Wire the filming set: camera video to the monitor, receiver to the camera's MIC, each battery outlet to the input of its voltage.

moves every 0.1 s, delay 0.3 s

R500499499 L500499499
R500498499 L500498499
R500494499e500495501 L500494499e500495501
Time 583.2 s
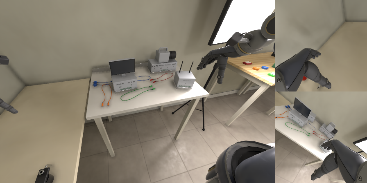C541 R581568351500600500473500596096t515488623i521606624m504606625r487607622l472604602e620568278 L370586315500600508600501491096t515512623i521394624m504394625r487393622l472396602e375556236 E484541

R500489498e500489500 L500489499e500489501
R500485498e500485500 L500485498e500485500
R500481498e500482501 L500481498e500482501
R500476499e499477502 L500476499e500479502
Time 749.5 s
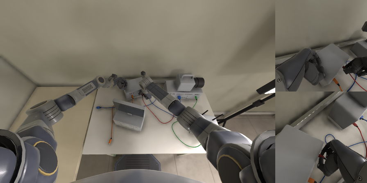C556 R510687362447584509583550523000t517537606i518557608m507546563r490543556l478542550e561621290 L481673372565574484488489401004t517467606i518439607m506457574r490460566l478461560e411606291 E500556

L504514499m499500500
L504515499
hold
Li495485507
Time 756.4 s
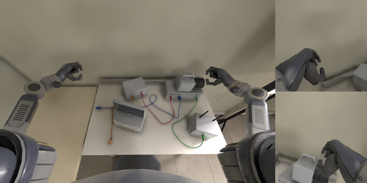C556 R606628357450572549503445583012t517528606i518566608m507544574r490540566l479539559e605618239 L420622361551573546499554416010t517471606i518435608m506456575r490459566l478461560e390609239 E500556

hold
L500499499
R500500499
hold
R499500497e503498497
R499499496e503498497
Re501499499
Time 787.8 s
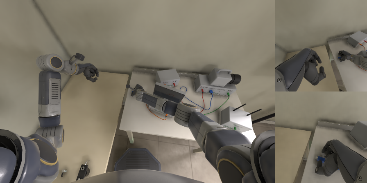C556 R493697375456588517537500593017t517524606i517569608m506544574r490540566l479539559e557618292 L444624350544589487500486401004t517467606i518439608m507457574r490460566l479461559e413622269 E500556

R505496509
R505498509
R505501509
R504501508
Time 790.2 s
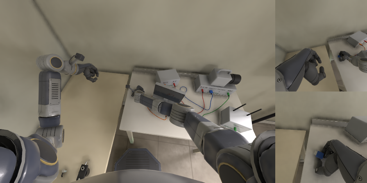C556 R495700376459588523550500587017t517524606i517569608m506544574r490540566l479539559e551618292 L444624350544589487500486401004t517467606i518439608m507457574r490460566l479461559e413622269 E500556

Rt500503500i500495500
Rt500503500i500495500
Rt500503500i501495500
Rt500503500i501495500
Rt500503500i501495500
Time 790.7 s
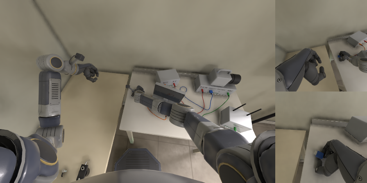C556 R495700376459588523550500587015t518525606i517567608m506544574r490540566l479539559e551618292 L444624350544589487500486401004t517467606i518439608m507457574r490460566l479461559e413622269 E500556

Rt500502499i500497498
Rt501511495i502489494m500500498r500500498l500500498
Rt501519491i503482489m500500497r500500497
Rt502521490i504480488m500500497r500500497l501500497
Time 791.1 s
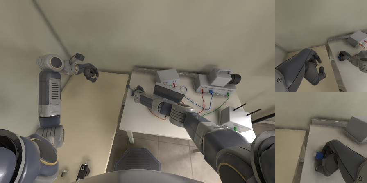C556 R495700376459588523550500587009t518529606i518562608m506544574r490540566l479539559e551618292 L444624350544589487500486401004t517467606i518439608m507457574r490460566l479461559e413622269 E500556

R501499499t501521489i503479487m500500497r500500497
R501495499m500500497r500500497l501501498
R501489499m500500497r500500497l500500498
R501480499t501518490i503482489m500500497r500500497l500500498
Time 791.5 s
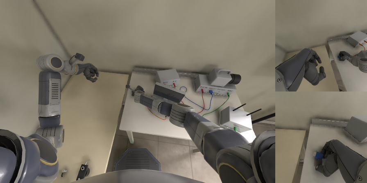C556 R495701376459588523550500587008t519530606i519562608m506544572r490540564l478539558e551618292 L444624350544589487500486401004t517467606i518439608m507457574r490460566l479461559e413622269 E500556

R501474498t500513493i502486492m500500497l500500498e516498503
R501481498t499510495i501489494m500500497r500501497l500501498
Rt500511495i502488494m500500497l500501498
Rt499510495l500501498
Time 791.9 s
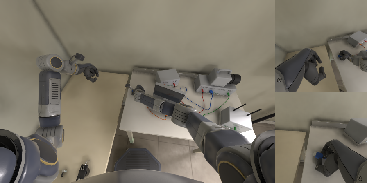C556 R495696376459588523550500587007t519530607i519561608m506544567r490540560l479540554e555618291 L444624350544589487500486401004t517467606i518439608m507457574r490460566l479461559e413622269 E500556

Ri502489494m500501498r499501499
Rl500501499
Rr499502499
hold
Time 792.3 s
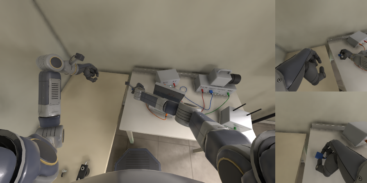C556 R495691376459588523550500587007t519530607i518562609m506544564r491541557l478541552e558618292 L444624350544589487500486401004t517467606i518439608m507457574r490460566l479461559e413622269 E500556

R501499499
hold
R501499498
R501496492500502499500
R502492484499505498500
R503487472498509497500
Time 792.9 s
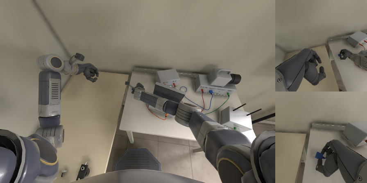C556 R495691376459588523550500587008t518530607i518562609m506545563r490543556l478542551e558618292 L444624350544589487500486401004t517467606i518439608m507457574r490460566l479461559e413622269 E500556

R504482462497512496500t500511495i502487493
R505480457496513496500t501513493i503485491e505509488
R505479456496514496500t501515492i504484490e501507490
R505482457496514496500t501517491i504482489e497507490
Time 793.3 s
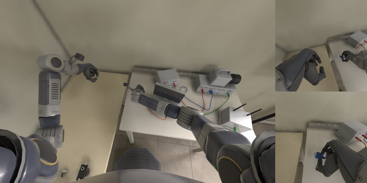C556 R496687367465590525558500581008t518530607i518562609m506545562r490543556l478542551e560620289 L444624350544589487500486401004t517467606i518439608m507457574r490460566l479461559e413622269 E500556

R506484458497514497500t501519489i504480487e496508490
R507487459498515498500t501521488i505479486
R509491460498515500500
R510493461498515501500
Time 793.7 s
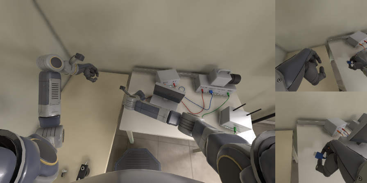C556 R499679349476593526574500567008t518530607i518562609m506545562r490543556l478542551e561624283 L444624350544589487500486401004t517467606i518439608m507457574r490460566l479461559e413622269 E500556

R510493462498515501500
R509493462498515501500e497506487
R510493463499515501500e498506487
R511496468499515500500e497506488
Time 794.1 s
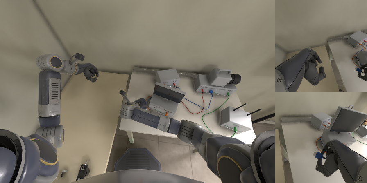C556 R503674332482594529587502549008t518530607i518562609m506545562r490543556l478542551e560629276 L444624350544589487500486401004t517467606i518439608m507457574r490460566l479461559e413622269 E500556

R512500475498515500500
R513504485499516499500t501520489
R514508496499517498500t500515492i503483490m500501499r500501499e489504490
R515511501499518498500t500511495i503487493l500500499e483506481
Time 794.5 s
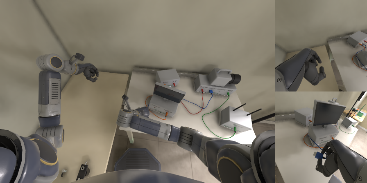C556 R507672317487594530596504527008t518530607i518562609m506545562r490543556l478542551e559632269 L444624350544589487500486401004t517467606i518439608m507457574r490460566l479461559e413622269 E500556

R516512501499518498500t500509495i501489493e481506479
R517512500499518497500e482504483
R518511501499518497500m500500501l501500501e483502489
R518511502499518498500e484500494
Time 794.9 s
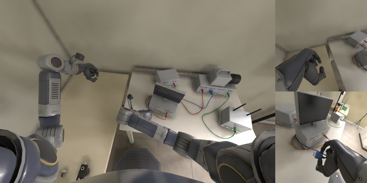C556 R514676315498595531600502501008t518530607i521561609m506546562r490544555l478542550e555634263 L444624350544589487500486401004t517467606i518439608m507457574r490460566l479461559e413622269 E500556

R517512502499517498500e486499498
R516511502499517498500e488498503
R516510504499516498500
R514508508499511499500
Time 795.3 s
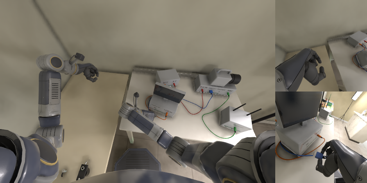C556 R522682316510595528596498474008t518530607i519562609m506546562r490544555l478542551e547635258 L444624351544589487500486401004t517467606i518439608m507457574r490460566l479461559e413622269 E500556

R513507512500506500500
R510504512500503500500
R506502509
R503501505
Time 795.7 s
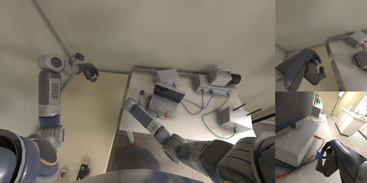C556 R528686319518596524589495455008t518530607i519562609m506546563r490544555l478542551e543634260 L444624350544589487500486401004t517467606i518439608m507457574r490460566l479461559e413622269 E500556

hold
hold
hold
hold
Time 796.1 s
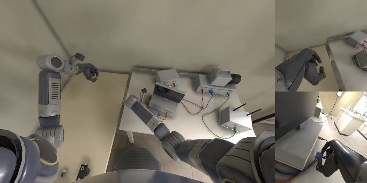C556 R530687323518596523588494453008t518530607i519562609m506546563r490544555l478542551e543633263 L444624350544589487500486401004t517467606i518439608m507457574r490460566l479461559e413622269 E500556

L510500498500501500500
L521500497500503500500
L534501495500504500500
L545502493500505500500
L551502493500506500500
L552502493500506500500e510500510
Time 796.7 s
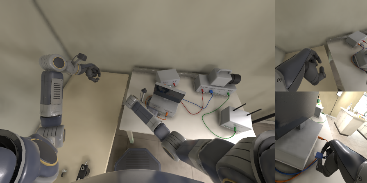C556 R530687323518596523588495454008t518530607i519562609m506546563r490544555l478542551e543633263 L448624350544589486498486401004t517467606i518439608m507457574r490460566l479461559e414622270 E500556

L552502492500506500500e509499511
L551502493501506500500e512498513
L551502493501506500500e514498515
L551502493500506500500e514496516
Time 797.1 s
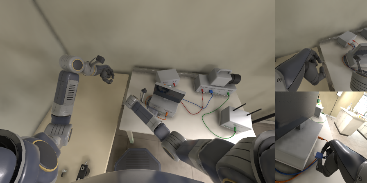C556 R530687323518596523588495454008t518530607i519562609m506546563r490544555l478542551e543633263 L466625348542589483490485402004t517467606i518439608m507457574r490460566l479461559e419623273 E500556

L552502493500506500500e515495518
L551502493500506500500e517494518
L551503492500506500500e519494518
L551503493501506499500e520492519
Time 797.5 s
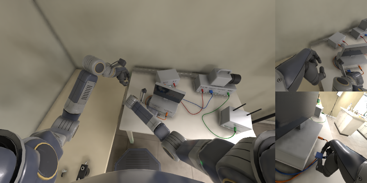C556 R530687323518596523588495454008t518530607i519562609m506546563r490544555l478542551e543633263 L492627344540589478480485403004t517467606i518439608m507457574r490460566l479461559e425622280 E500556

L551503493500506499500
L550502493500505500500
L551502492501505500500
L550502492501506499500
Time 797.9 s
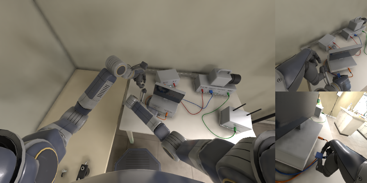C556 R530687323518596523588495454008t518530607i519562609m506546563r490544555l478542551e542633263 L515628341538589475471486405004t517467606i518439608m507457574r490460566l479461559e433619288 E500556

L546503493500506499500
L541505495500505500500e524487512
Rt501509496r500499500 L527506496
L513506497501501499500
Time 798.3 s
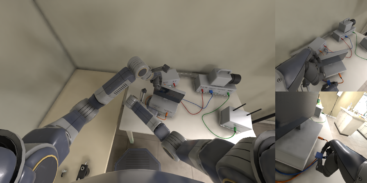C556 R530687323518596523588495454008t518530607i519562609m506546563r490544555l478542551e542633263 L537629338535589471462486409004t517467606i518439608m507457574r490460566l479461559e446614296 E500556

L504504498
L500501499500500500500
hold
hold
